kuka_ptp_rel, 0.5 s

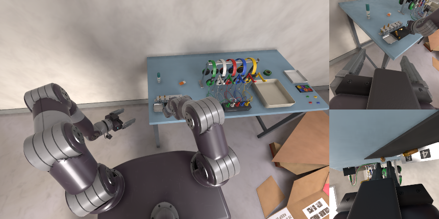R joints -12 52 72 34 -99 52 -25, 538 -268 33, 50 -70 -52, 82 57 2, 15. L joints 22 40 39 105 -71 -65 -7, 444 137 149, 56 -69 -45, -79 -62 -3, 94. Torso joints 782. Camera 11 -12 844, 53 -10 -84, -18 -98 0

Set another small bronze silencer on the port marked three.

R: PTP_REL {A1 0.24, A2 3.13, A3 -1.23, A4 -1.60, A5 -0.46, A6 -0.04, A7 0.40}
